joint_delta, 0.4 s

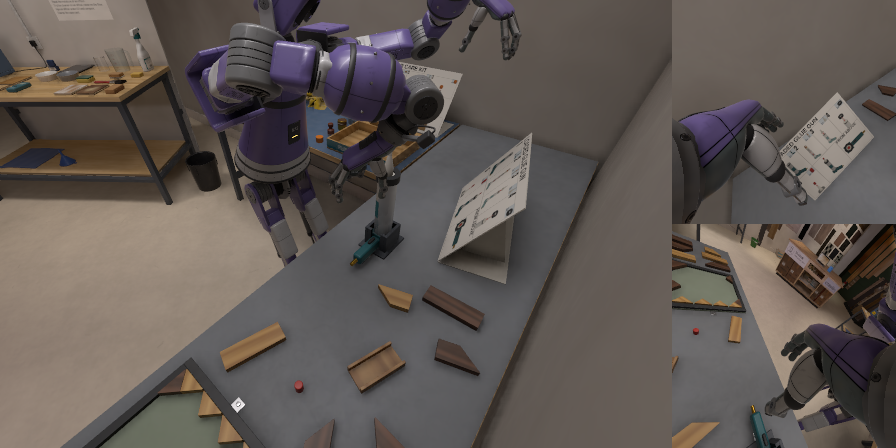R joints 131 19 -124 78 -57 110 3, 453 -164 1141, 0 1 -100, -72 -69 -1, 76, tips 15 1 124, 23 92 125, 6 92 125, -10 40 66. L joints 106 58 -42 99 74 -109 30, 464 321 1333, 0 0 -100, -100 0 0, 96, tips 15 12 123, 21 -106 124, 4 -106 125, -13 -107 122. Torso joints 508. Base. Camera 789 -593 1546, -52 53 -67, 74 68 -3

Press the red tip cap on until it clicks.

R483592463558318443293501t500500500i500501500m500500500r500500499 L501500500500500499500500
